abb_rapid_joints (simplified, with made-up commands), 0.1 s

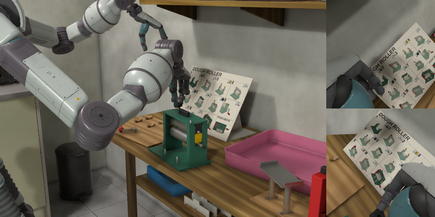R joints 49 37 -33 106 52 -78 3, 698 -153 1011, 0 1 -100, 80 60 1, 11, tips 22 35 153, 24 76 155, 9 56 79. L joints 72 44 -44 109 51 -91 39, 722 204 1187, 0 1 -100, -99 12 0, 52, tips 21 -22 153, 30 -94 155, 5 -94 154. Torso joints 548. Camera 60 -1564 1433, 36 89 -28, 93 -38 -1
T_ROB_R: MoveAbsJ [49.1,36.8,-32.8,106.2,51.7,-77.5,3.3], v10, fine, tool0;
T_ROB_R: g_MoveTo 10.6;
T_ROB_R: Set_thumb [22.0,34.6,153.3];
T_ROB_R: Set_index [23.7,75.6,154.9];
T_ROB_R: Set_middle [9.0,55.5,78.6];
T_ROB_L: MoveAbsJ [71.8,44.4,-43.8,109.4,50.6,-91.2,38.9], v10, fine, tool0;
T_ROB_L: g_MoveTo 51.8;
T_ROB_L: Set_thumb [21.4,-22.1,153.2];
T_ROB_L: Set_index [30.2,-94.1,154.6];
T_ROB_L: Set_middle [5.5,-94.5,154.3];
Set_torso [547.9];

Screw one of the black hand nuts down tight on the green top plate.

T_ROB_R: MoveAbsJ [48.2,36.2,-32.8,107.7,46.4,-78.6,10.4], v60, fine, tool0;
T_ROB_R: g_MoveTo 0.0;
T_ROB_R: Set_thumb [24.0,47.7,150.3];
T_ROB_R: Set_index [25.1,63.9,151.9];
T_ROB_R: Set_middle [9.0,54.7,79.1];
T_ROB_L: g_MoveTo 52.1;
T_ROB_L: Set_thumb [21.5,-21.8,153.2];
T_ROB_L: Set_index [30.2,-93.5,154.6];
T_ROB_L: Set_middle [5.5,-94.6,154.3];
